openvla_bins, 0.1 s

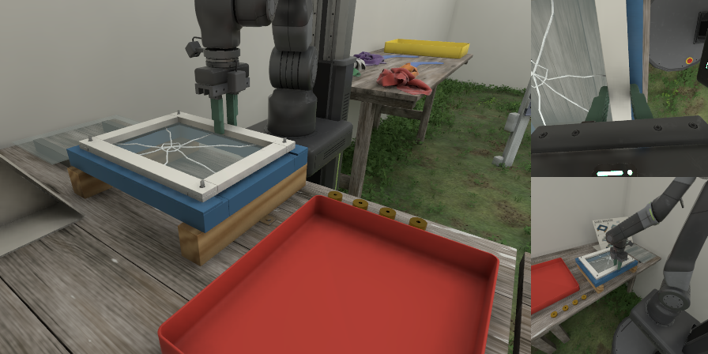R -84 -108 705, -1 89 46, 58 -37 72, 29. Base. Camera 336, 1 -89 -46

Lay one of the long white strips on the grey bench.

128 124 126 128 128 128 0 128 128 128
